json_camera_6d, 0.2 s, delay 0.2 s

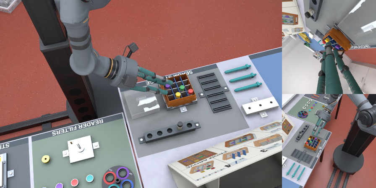R 83 -29 996, 85 24 48, -53 51 68, 30. Camera 924, -6 -54 -84
{"arm": {"position": [0.083, -0.029, 0.996], "rotation": [0.082, 0.827, -0.556, -0.528, 0.509, 0.680], "gripper": 0.030}}

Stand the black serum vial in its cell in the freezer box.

{"arm": {"position": [0.085, 0.055, 0.944], "rotation": [0.081, 0.833, -0.547, -0.527, 0.502, 0.686], "gripper": 0.030}}
